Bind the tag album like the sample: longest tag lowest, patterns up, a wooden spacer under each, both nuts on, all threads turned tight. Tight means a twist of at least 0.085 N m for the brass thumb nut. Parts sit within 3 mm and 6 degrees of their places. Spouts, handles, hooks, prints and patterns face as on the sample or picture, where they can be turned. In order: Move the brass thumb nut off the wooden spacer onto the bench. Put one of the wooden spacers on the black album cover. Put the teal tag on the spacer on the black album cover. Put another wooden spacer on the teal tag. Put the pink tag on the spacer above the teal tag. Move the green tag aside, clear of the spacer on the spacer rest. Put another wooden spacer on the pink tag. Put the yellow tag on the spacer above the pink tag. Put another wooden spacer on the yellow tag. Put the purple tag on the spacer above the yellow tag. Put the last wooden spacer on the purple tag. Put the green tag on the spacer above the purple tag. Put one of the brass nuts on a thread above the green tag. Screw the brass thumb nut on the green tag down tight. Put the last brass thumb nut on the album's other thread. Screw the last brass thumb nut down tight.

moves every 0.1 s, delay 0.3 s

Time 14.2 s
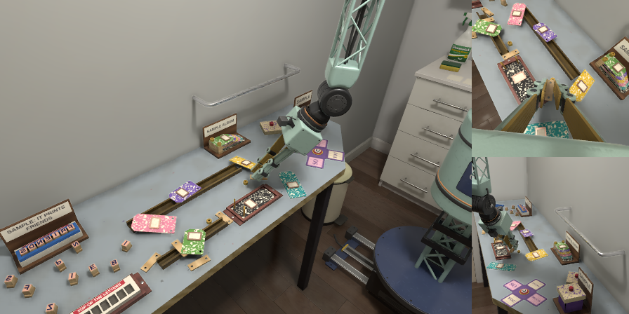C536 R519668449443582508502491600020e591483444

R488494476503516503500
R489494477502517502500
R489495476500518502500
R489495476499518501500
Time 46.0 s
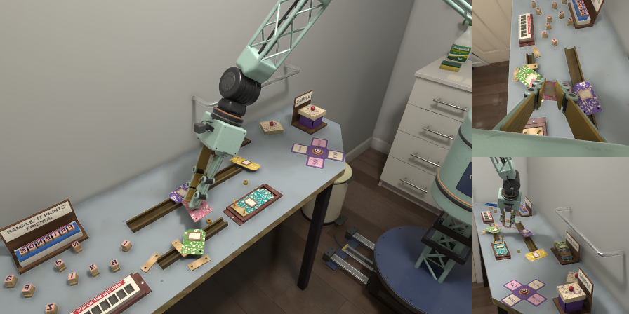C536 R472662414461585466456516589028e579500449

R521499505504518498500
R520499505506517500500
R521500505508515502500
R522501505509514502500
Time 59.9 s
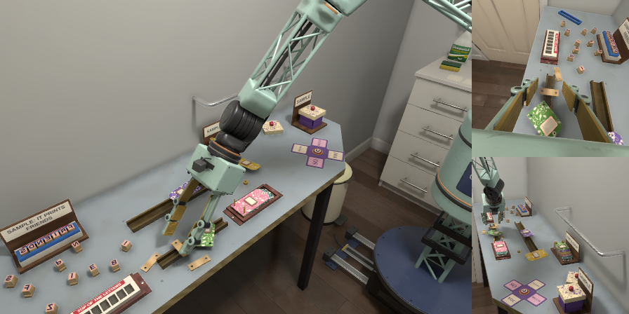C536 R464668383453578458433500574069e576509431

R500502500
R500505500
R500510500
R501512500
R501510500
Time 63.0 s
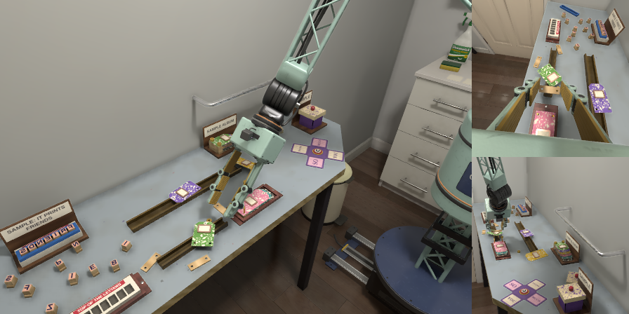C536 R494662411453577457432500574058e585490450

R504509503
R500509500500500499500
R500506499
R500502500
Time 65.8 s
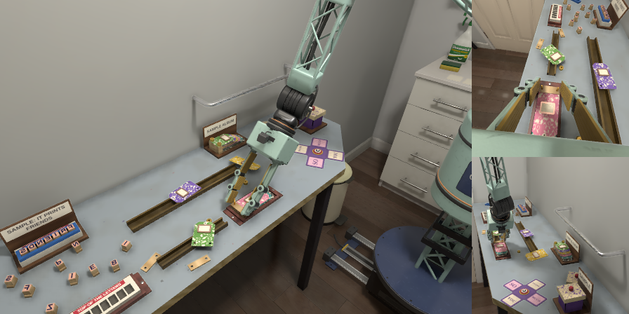C536 R504672420453577457433500574069e582494456

hold
R500495500
R500489500
R501480504501499500500
R501476510501498501500
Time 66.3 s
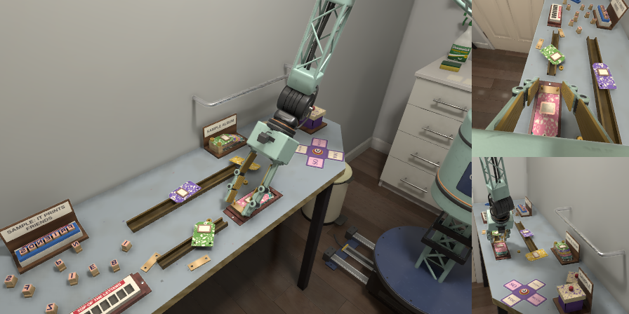C536 R504671420453577457433500574065e583494455

R502482524500497500500
R504494538500496499474
R504502550500495498500
R505504554501494498500
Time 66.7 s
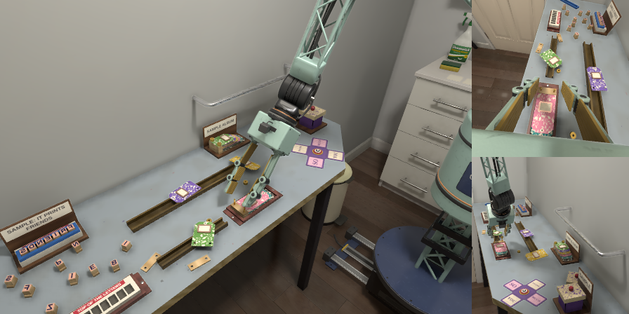C536 R505663424453577457431499573065e587487459

R504506555501493498500
R504506555502493497500
R505505554503494497500
R505505553505494498500
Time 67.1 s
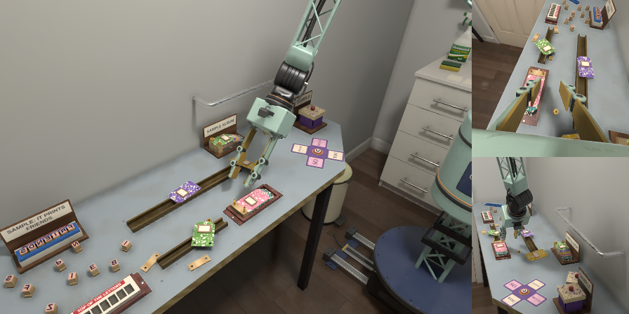C536 R507664443458579455426500568046e588488472

R505506553505494498500
R505506550505494498500
R503507538504495498500
R502507523503497498500
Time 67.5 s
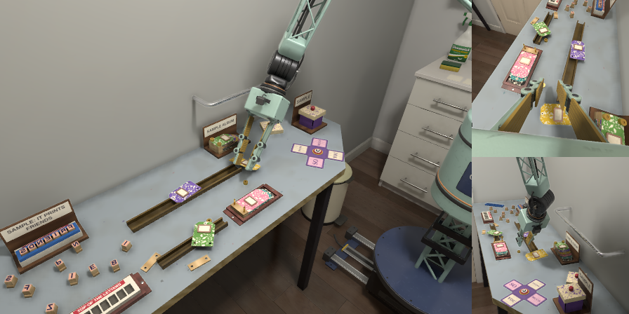C536 R510666468466582454419499559039e589491493

R500506510
R500504503502500500500
hold
R500500499
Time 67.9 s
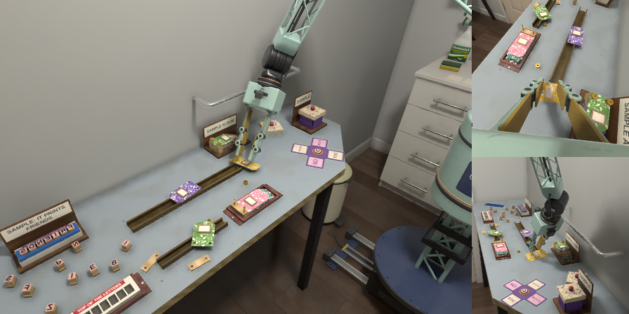C536 R511669480470584455416500554039e590494500

hold
hold
R500503500
R500506500
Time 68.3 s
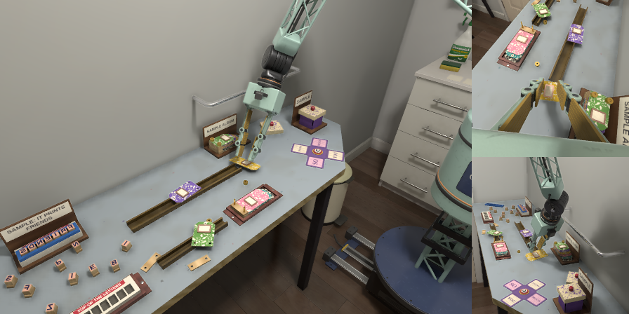C536 R511669480470585456416499555039e590494499

R500510499
R500511499
R500509500
R500505500
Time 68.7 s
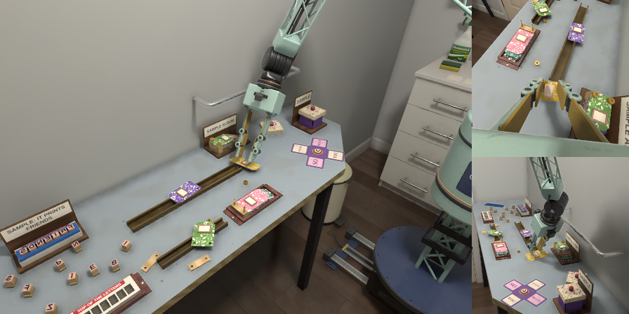C536 R511672480470585456416499554039e589495500

R500502500
hold
hold
R500500500500500500488
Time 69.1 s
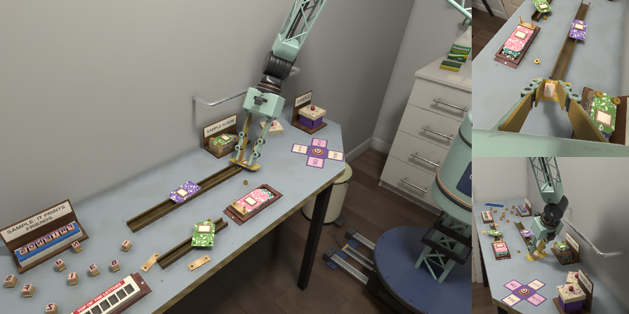C536 R511674480470585456416499555039e587497500

hold
hold
hold
R500500500500500500497
hold
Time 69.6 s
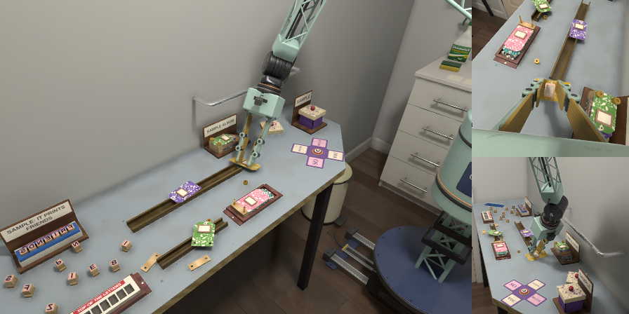C536 R511674480470585456416499555028e587497500

hold
R500497500
R500492500
R500486498501499500500
R500483494501496501500
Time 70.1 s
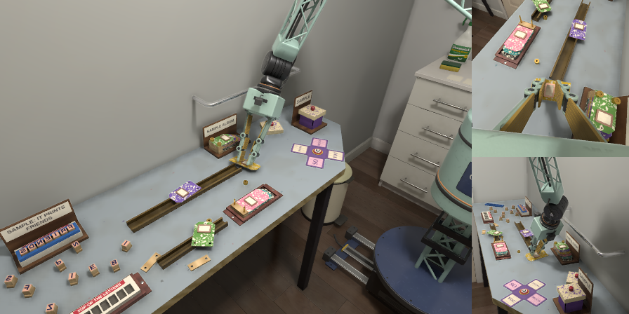C536 R511674480470585456416499555027e587497500

R501486486501491501500
R502492479501487501500
R502496473502484501500
R502496473502482501500
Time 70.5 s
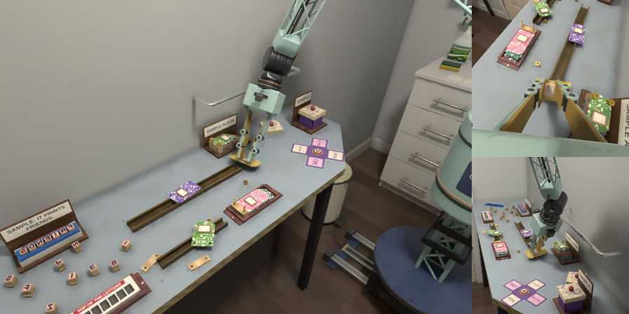C536 R511668478471585456414497551027e590493497

R502496472502481501500
R502496473502481501500
R503495472502482501500
R502495472503482501500
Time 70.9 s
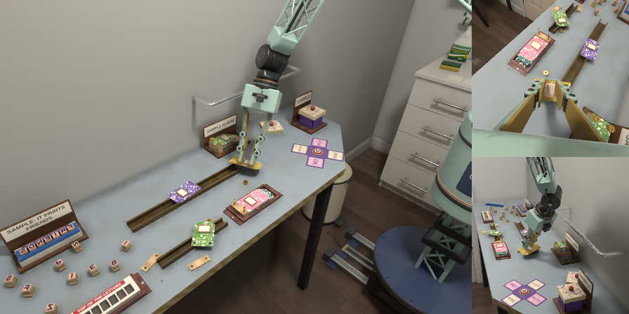C536 R511666469479586453406495533027e588493492

R502496472504481500500
R501496473504481500500
R502496473504481500500
R502496473504481501500
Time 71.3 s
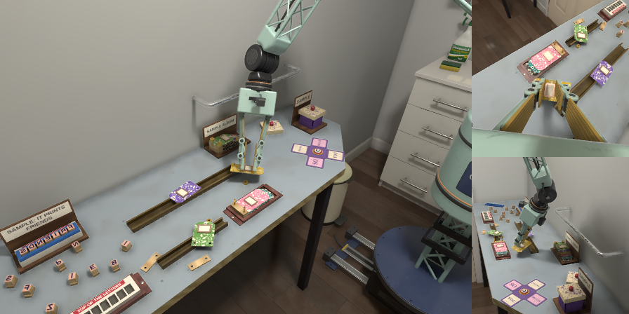C536 R512664456492588453400492502027e585493481

R502496472505481501500
R502496473505481500500
R502496474505481500500
R502496475506481500500
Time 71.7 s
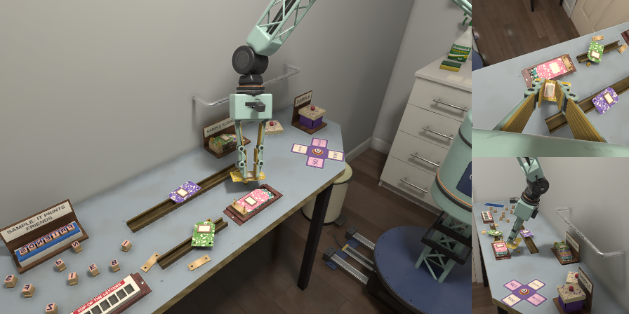C536 R513663446503590457403492477027e584494473

R502496474506482500500
R502496475506483500500
R501498481505486500500
R500499487504490500500
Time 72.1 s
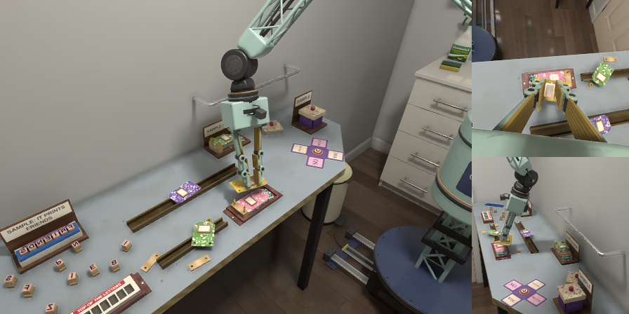C536 R514661433514594469415496448027e582495457

R501504494
R501508498
R500508500
R499506499
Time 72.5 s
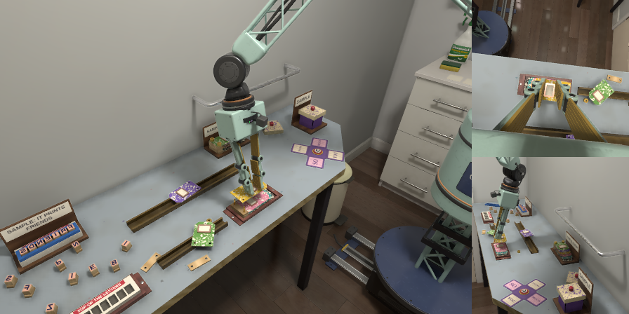C536 R514660426520596479426500433027e581496448

R500503500
hold
hold
hold
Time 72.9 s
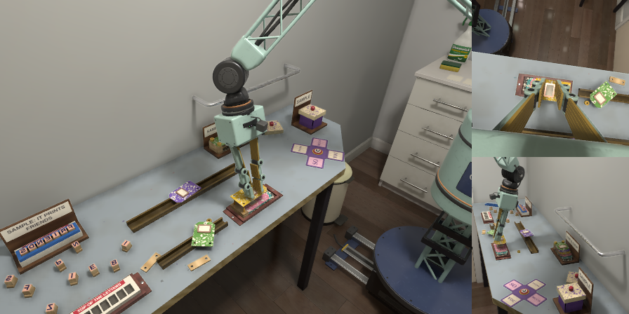C536 R514663426520596478426500433027e580498448

R500502500500499500500
R501503500
R501504499
R501504500
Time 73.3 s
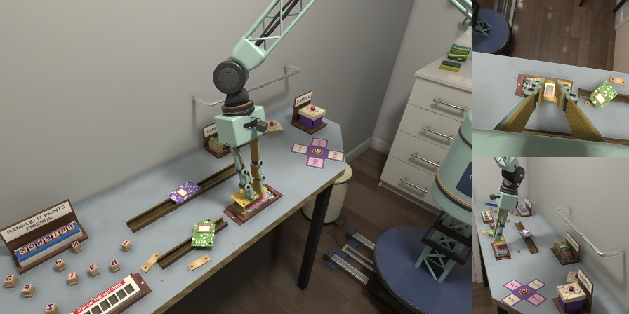C536 R514663426520596478426500433027e580498449

R500507500
R500510500
R500509500
R500506500
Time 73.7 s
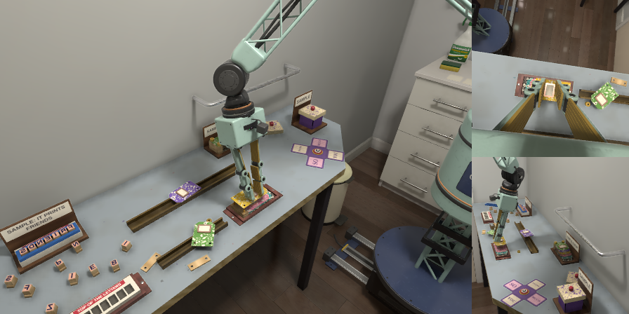C536 R514665426520596478426500432027e579499448

R500503500
hold
hold
hold
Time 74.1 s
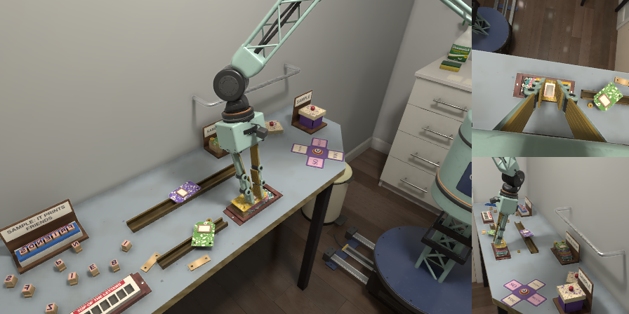C536 R514668426520596478426500432027e578501448

R500501500
R500502500
R500504500
R500505500
R500504500
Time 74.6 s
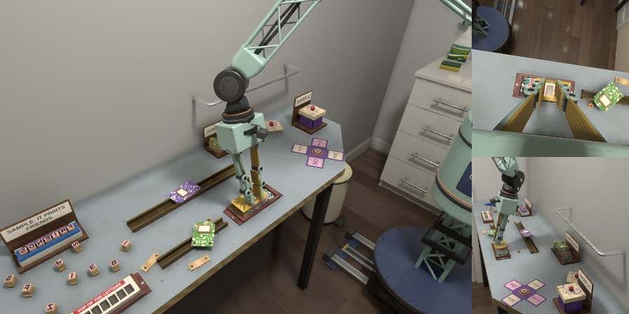C536 R514668426520596478426500432027e578501448

R500503500500500500506
hold
hold
hold
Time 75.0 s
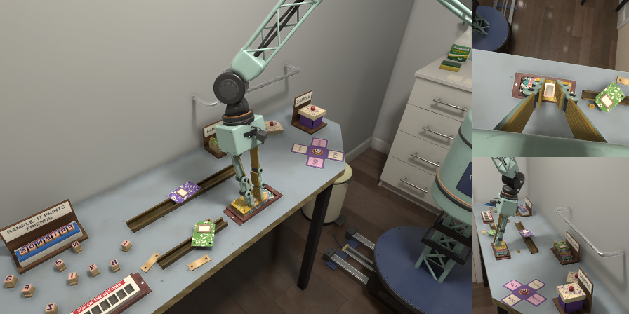C536 R514670426520596478426500432027e578503448

hold
hold
R500494500
R500487500
